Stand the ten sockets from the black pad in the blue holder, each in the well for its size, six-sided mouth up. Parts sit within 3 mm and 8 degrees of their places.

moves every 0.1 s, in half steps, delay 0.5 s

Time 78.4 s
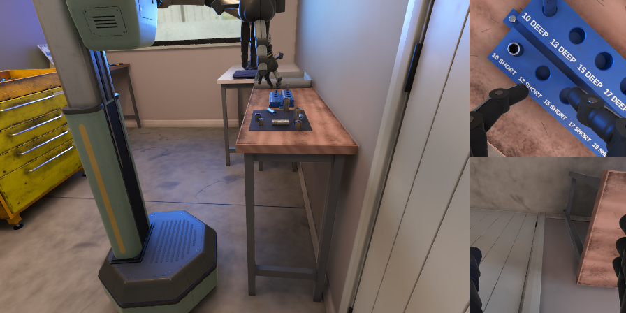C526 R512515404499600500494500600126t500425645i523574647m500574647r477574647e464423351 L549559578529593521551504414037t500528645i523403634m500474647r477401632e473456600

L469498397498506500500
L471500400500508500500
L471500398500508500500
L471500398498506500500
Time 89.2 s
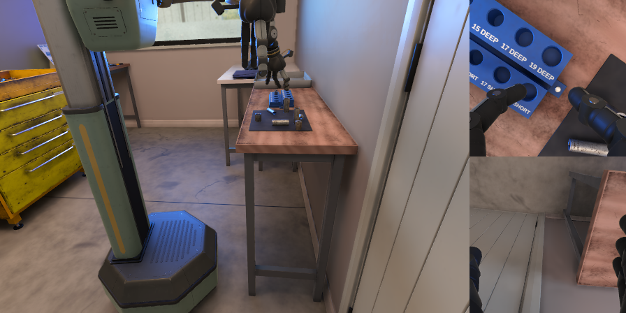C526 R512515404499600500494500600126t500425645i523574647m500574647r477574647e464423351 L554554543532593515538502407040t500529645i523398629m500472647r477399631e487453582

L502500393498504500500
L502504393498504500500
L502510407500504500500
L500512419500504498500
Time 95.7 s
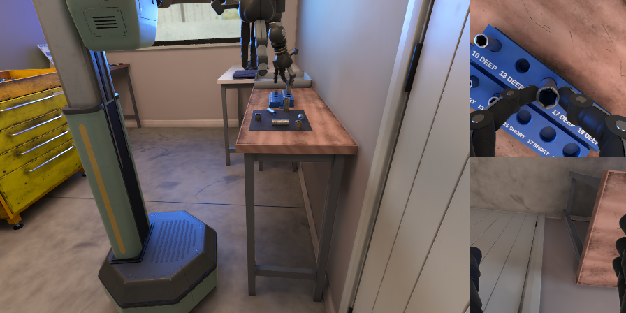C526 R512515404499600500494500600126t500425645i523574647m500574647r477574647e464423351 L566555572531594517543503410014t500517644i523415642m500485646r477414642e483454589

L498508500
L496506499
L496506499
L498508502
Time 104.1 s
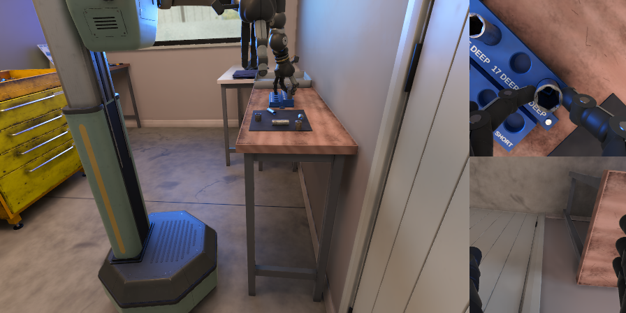C526 R512515404499600500494500600126t500425645i523574647m500574647r477574647e464423351 L563562550530593520554500416019t500520644i523422645m500483645r477422645e490460577

Lt500494498m500509497
L498498502t500501500m500500501
Lm500499500
L498498502t500501500
L498494502m500500499
L498480502t500503500m500498500
L498464498500500502500t500507500i500492496m500492500r500492496e505478493
L499458482495492507500t500509500i500486492m500491500r500486493
L502460464489484514500t500506500i500486492m500494500r500486492
L502474441481474525500i500487491m500497501r500487491
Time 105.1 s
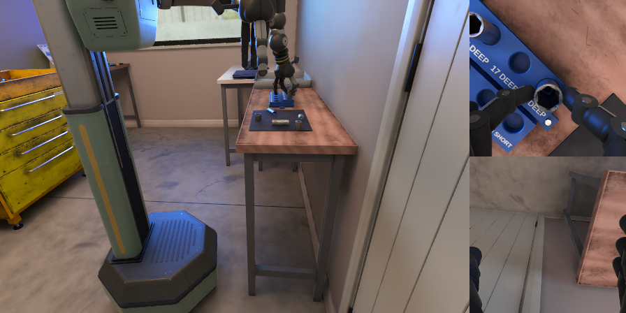C526 R512515404499600500494500600126t500425645i523574647m500574647r477574647e464423351 L563562550530593520554500416023t500522644i523422645m500481646r477422645e490460577

L504488419472464534500i500489492r500488491e541508404
L503502411466460535500t500500501i500491493e537516393
L504506407462458532500e531528390
L501512411461458528500i500497497r500497498e520542398
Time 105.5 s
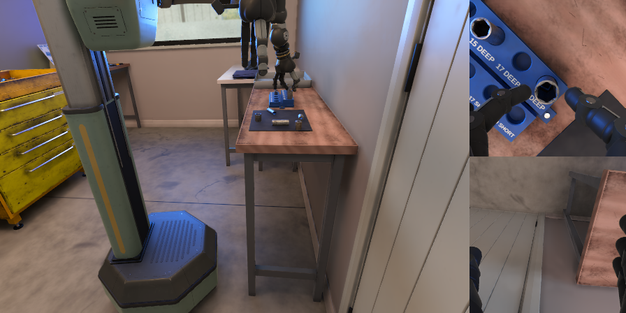C526 R512515404499600500494500600126t500425645i523574647m500574647r477574647e464423351 L563556548527594519556500417034t500527644i523416642m500475646r477416642e491456576

L501520411457458525500i500498498e512548405
L500524415456460521500r500499499e503556423
L500528417454460518500e497562447
L496536426457464515500e493564472
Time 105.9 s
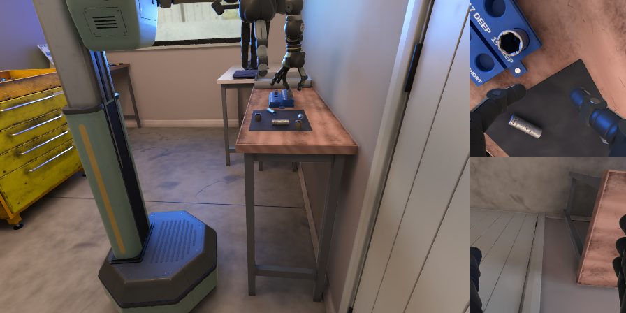C526 R512515404499600500494500600126t500425645i523574647m500574647r477574647e464423351 L564554532503600503574500433041t500530644i523401632m500472647r477401632e498457559

L494538440464470508500r500497497e492560488
L494534462477480504500e491546492
L495528481487490502500
L495512491
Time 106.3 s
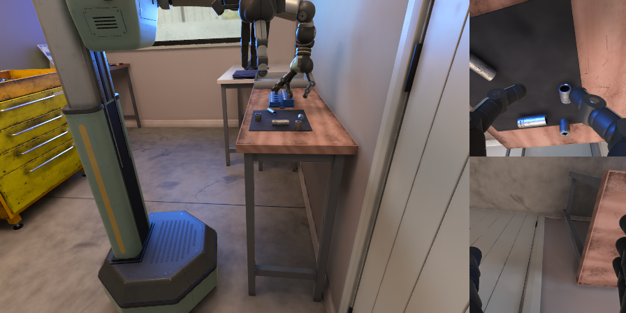C526 R512515404499600500494500600126t500425645i523574647m500574647r477574647e464423351 L564558512487595471591500459040t500530645i523398629m500472647r477397629e501467541

L494502499498498500500
hold
hold
hold
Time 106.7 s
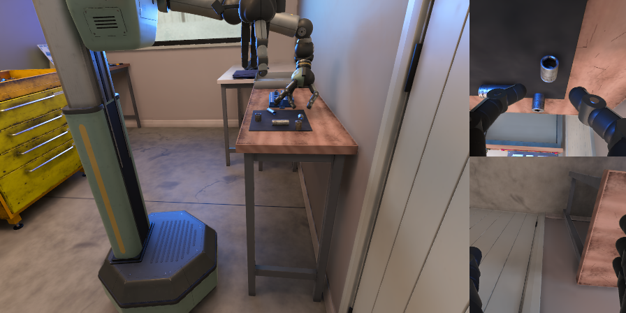C526 R512515404499600500494500600126t500425645i523574647m500574647r477574647e464423351 L564566498489583446598501480040t500530645i523398629m500472647r477400631e499478537

hold
L492496501
hold
L491498503
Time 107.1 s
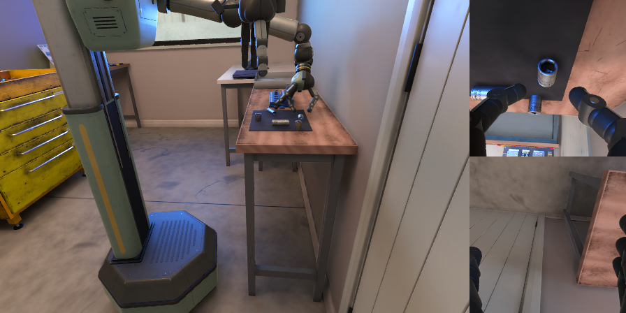C526 R512515404499600500494500600126t500425645i523574647m500574647r477574647e464423351 L564568497489582443598500482040t500530645i523398629m500472647r477399631e498480536

hold
hold
hold
L494508501t500496500m500504500r500498498
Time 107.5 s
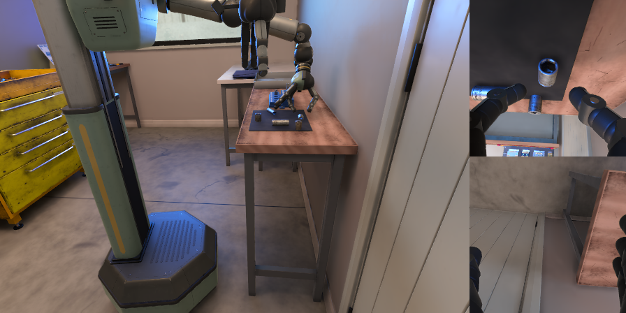C526 R512515404499600500494500600126t500425645i523574647m500574647r477574647e464423351 L564568497489582443598500482040t500530645i523398629m500472647r477399631e498480536

L493520503t500492500m500507500
L491528503500502498500t500489500m500510500
L494524501t500488500m500511500
L494518501t500497499m500504499
L494508501t500489496i500502502m500516494r500500499
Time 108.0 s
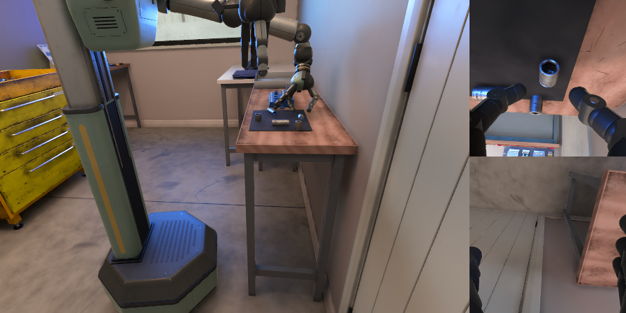C526 R512515404499600500494500600126t500425645i523574647m500574647r477574647e464423351 L564568497489582443598500482040t500530645i523398629m500472647r477399631e498480537

L495502503t500495498i500500501m500506498r500498498
Lt500487495i500502502m500518493r500499499
Lt500479491i500506505m500529485r500501501
Lt500476489m500534482r500504503
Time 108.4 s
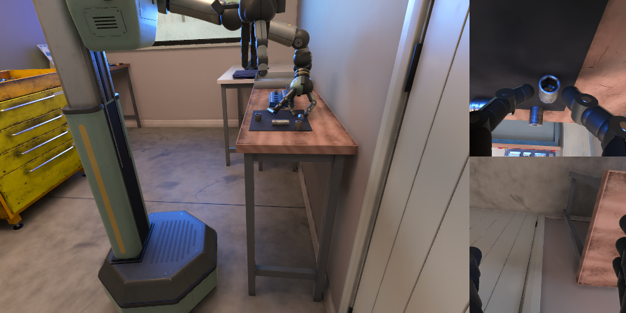C526 R512515404499600500494500600126t500425645i523574647m500574647r477574647e464423351 L564573497489582444598500481022t500521645i523398629m500481647r477400631e498483535

Li500506505r500506504
Li500506505r500506504
L493496503i500507505r500507504
L493482503r500507504
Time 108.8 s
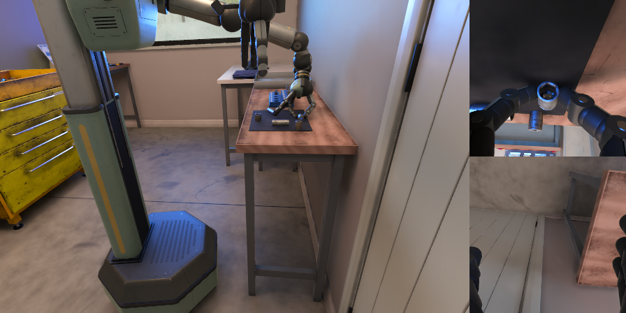C526 R512515404499600500494500600126t500425645i523574647m500574647r477574647e464423351 L564575497489582444598500481016t500518644i523398630m500484646r477402633e497484535

L495466505502500498500i500507505r500507504
L492452523513506496500i500507504r500507504
L484444546527512495500i500506504r500507503e510446550
L478440569540518491500e506436574
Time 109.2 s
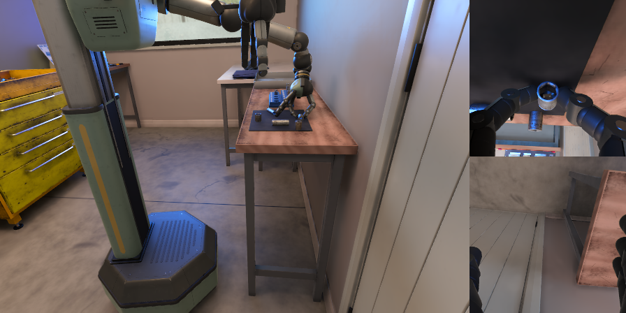C526 R512515404499600500494500600126t500425645i523574647m500574647r477574647e464423351 L564575497489582444598500481014t500517644i523404635m500485646r477408638e497484535

L473450585549522486500i500503502r500504502e502438573
L474460593554524483500i500501500e498440560
L474468593554526481500e494436548
L474476591554526479500e494442537
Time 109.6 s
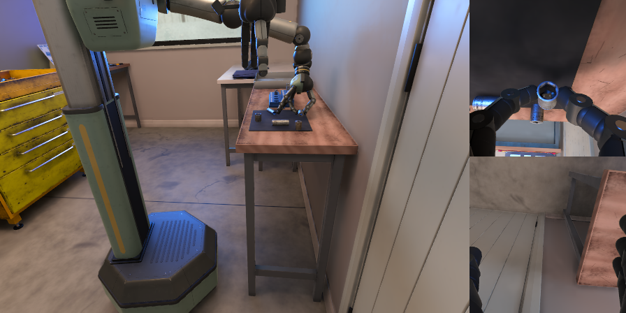C526 R512515404499600500494500600126t500425645i523574647m500574647r477574647e464423351 L564569499490584447598499480014t500517644i523412640m500485646r477416642e498480539

L476482591553524477500i500502501e490454535
L476488593549524474500i500504502
L474492595550526470500
L475494597548526468500
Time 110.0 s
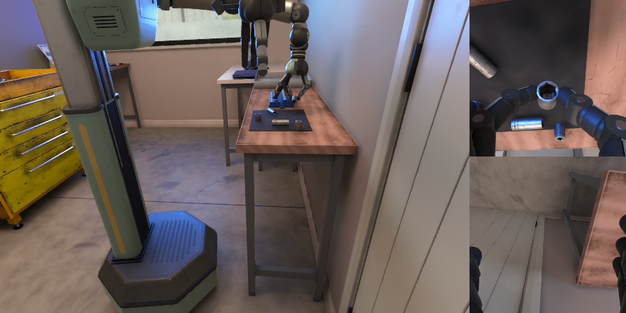C526 R512515404499600500494500600126t500425645i523574647m500574647r477574647e464423351 L560559517494598480594499465014t500517644i523417643m500485646r477422645e498466556

L476500593547524465500
L476508593545524463500
L476518593543524463500
L480528580534522467500e486542536
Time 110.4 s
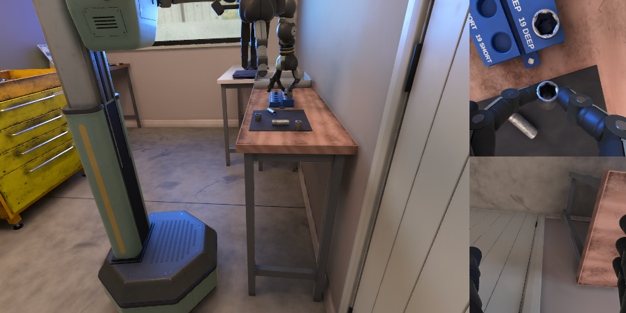C526 R512515404499600500494500600126t500425645i523574647m500574647r477574647e464423351 L556555537512598518586500448014t500517644i523418643m500485646r477422645e495455567

L483534562525518472500e479556539
L490532537515510482500e481556529
L493528519508504491500e484546520
L499514506e493522507
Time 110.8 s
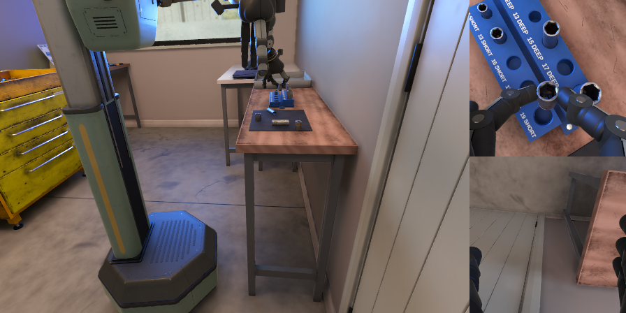C526 R512515404499600500494500600126t500425645i523574647m500574647r477574647e464423351 L552555559541579545574500433014t500517644i523420644m500485646r477422645e491453575

L498504500500500498500e498510502
hold
hold
hold
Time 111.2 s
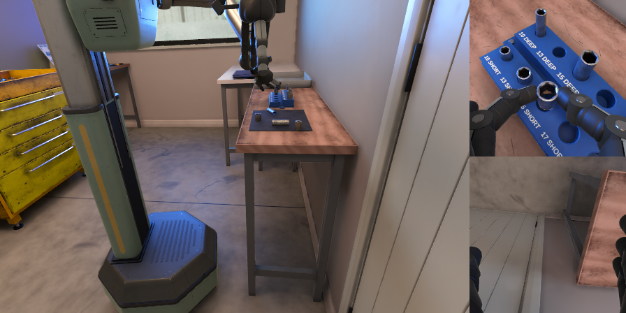C526 R512515404499600500494500600126t500425645i523574647m500574647r477574647e464423351 L549561573561559552565500424014t500517644i523420645m500485646r477422645e487463583

hold
L500498500
L502498498
hold
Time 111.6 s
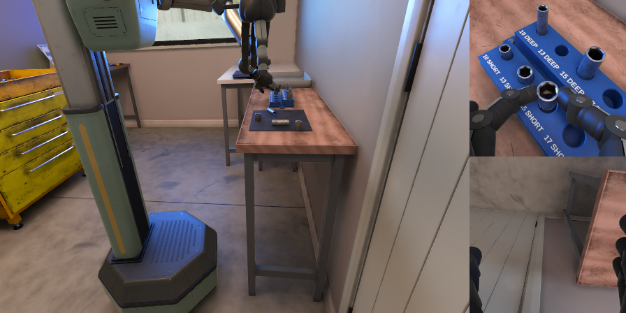C526 R512515404499600500494500600126t500425645i523574647m500574647r477574647e464423351 L549563573562557553565500424014t500517644i523420645m500485646r477422645e486466584

hold
hold
L496500499502500500500
L496504497506500503500e503518492
L498508498508500503500e506522491
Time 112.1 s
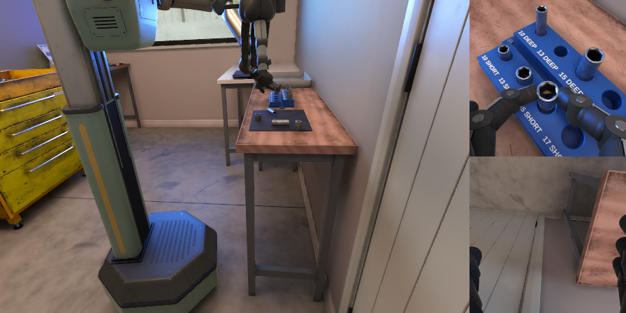C526 R512515404499600500494500600126t500425645i523574647m500574647r477574647e464423351 L550563573562557553565500424014t500517644i523420645m500485646r477422645e486466584

L498510500e501520496
L498508500e497516504
L498508502e500508500
L498508500e502506498
L498506498e505502495
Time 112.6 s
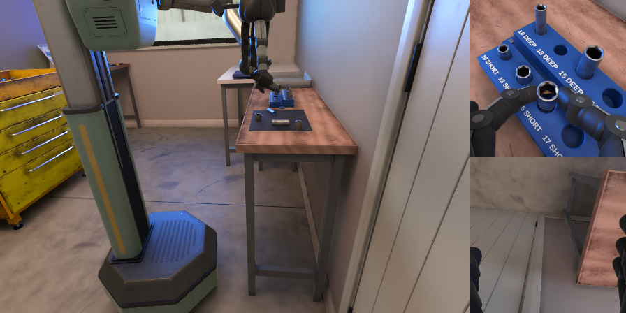C526 R512515404499600500494500600126t500425645i523574647m500574647r477574647e464423351 L549564573562557554565503424014t500517644i523420645m500485646r477422645e486468584

L498508500e505502495
L498508500e503504496
L498508502
L498508502
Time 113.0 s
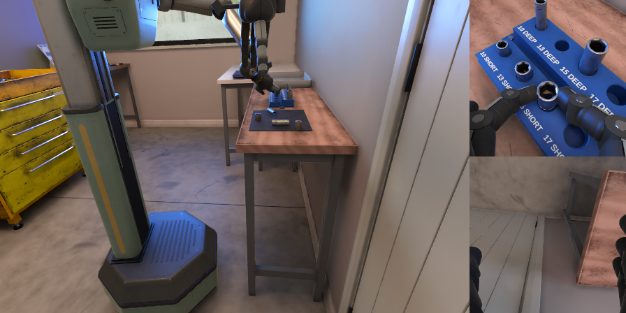C526 R512515404499600500494500600126t500425645i523574647m500574647r477574647e464423351 L550566573561557555565504424014t500517644i523420645m500485646r477422645e486471583

L496506499
L498502500
hold
hold
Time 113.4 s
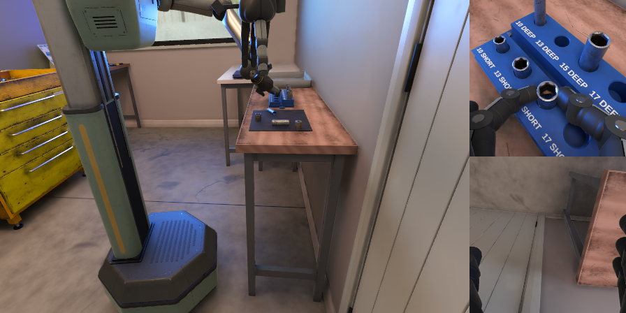C526 R512515404499600500494500600126t500425645i523574647m500574647r477574647e464423351 L550568573561556555565504424014t500516644i523420645m500485646r477422645e486472582

Lt500488495i500501500m500520491
L498500502t500499500i500501500m500502500
Lt500501500i500499500m500499500
L498498502i500499500
Lt500502500m500501499
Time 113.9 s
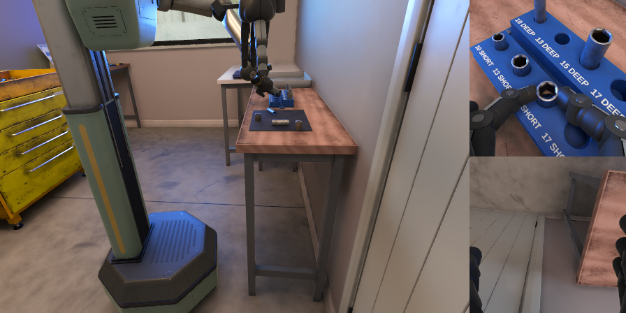C526 R512515404499600500494500600126t500425645i523574647m500574647r477574647e464423351 L550569573562556555565504424014t500516644i523420645m500485646r477422645e486472582

L498494500m500501499
L498482500t500505500m500497499
L496468497500502502500t500510500i500489494m500492500r500488494
L494462477495506505500t500513500i500484490m500488500r500484491
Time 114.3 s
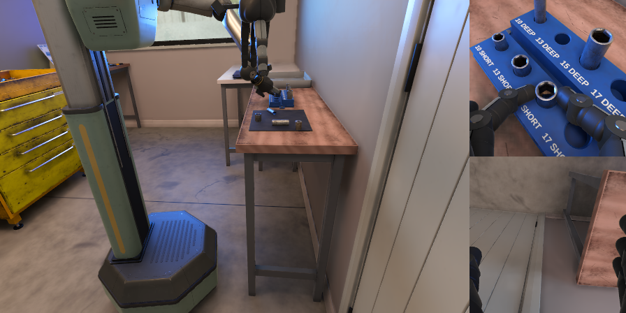C526 R512515404499600500494500600126t500425645i523574647m500574647r477574647e464423351 L550569573562556555565504424017t500517644i523420644m500482647r477422645e486472582

L494462452490510510500t500509500i500484490m500491500r500485491
L490470427485516518500i500488491m500495500r500489492
L489478409484522522500i500493494r500490492
L489484401483524526500r500492493
